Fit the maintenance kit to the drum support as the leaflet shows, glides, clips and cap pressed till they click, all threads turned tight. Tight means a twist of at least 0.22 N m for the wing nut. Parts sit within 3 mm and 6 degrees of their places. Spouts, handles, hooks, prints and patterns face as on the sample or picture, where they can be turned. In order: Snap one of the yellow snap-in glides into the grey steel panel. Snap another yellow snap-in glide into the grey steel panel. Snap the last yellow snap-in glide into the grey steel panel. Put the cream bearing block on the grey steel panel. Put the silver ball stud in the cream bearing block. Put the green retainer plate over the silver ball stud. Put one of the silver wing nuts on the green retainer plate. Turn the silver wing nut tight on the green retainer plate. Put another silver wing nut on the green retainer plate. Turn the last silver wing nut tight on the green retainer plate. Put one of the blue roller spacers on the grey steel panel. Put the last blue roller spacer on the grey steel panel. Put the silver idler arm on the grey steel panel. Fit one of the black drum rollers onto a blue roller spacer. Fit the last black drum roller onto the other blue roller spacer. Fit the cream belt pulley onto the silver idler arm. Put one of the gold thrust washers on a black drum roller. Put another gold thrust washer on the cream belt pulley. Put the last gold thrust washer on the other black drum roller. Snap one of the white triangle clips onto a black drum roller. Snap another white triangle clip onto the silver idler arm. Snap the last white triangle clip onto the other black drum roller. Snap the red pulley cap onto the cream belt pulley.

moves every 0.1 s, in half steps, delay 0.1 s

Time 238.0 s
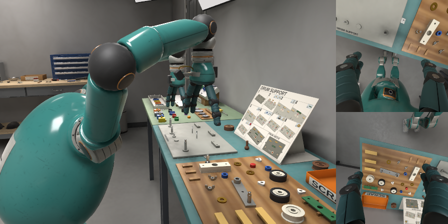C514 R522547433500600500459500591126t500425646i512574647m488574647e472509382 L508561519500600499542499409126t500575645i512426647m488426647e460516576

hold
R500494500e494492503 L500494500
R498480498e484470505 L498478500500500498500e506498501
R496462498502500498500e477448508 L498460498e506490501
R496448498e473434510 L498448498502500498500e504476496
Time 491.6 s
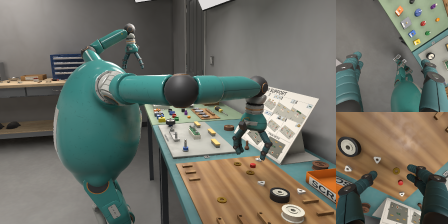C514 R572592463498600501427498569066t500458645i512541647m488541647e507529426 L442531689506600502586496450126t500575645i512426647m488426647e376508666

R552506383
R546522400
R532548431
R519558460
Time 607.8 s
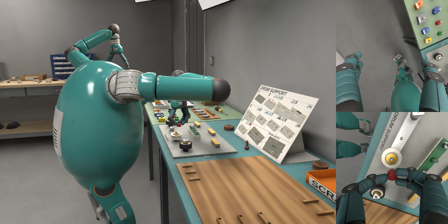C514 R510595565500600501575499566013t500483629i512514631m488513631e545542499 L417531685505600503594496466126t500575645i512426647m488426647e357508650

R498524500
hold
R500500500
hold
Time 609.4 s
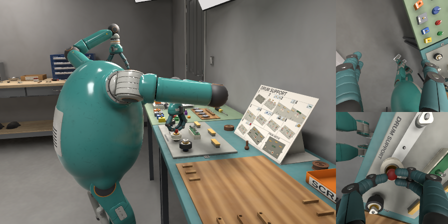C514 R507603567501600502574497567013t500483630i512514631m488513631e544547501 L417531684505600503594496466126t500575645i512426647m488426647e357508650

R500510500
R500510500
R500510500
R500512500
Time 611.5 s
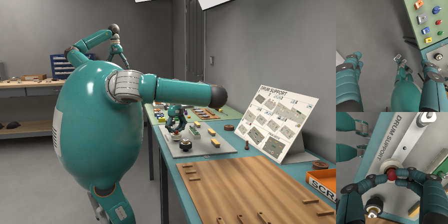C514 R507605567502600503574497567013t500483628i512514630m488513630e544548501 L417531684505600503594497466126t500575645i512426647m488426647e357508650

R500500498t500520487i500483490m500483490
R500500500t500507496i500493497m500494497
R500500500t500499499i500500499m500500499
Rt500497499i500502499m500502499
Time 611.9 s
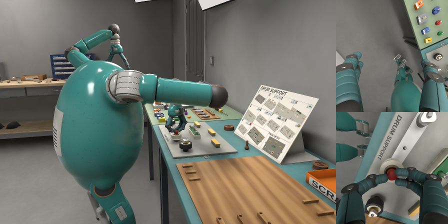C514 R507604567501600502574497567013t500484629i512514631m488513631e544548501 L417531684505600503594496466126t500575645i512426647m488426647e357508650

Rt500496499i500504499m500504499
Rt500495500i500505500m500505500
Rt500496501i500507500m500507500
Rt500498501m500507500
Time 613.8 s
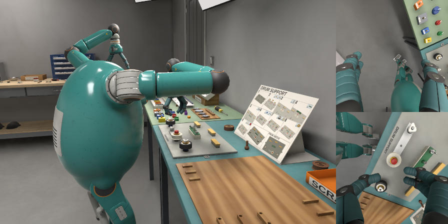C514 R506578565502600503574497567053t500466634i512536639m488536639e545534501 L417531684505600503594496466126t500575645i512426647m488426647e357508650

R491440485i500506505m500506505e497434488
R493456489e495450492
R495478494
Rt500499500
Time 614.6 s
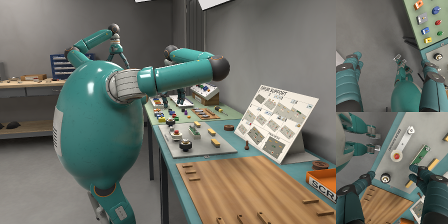C514 R504566562501600503574497567076t500453646i512546647m488546647e545521499 L417531684505600503594496466126t500575645i512426647m488426647e357508650

hold
hold
hold
hold
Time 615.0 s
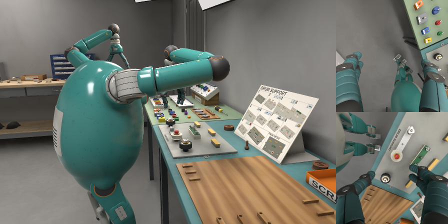C514 R504566562501600503574497567076t500453646i512546647m488546647e545521499 L417531684505600503594496466126t500575645i512426647m488426647e357508650

done
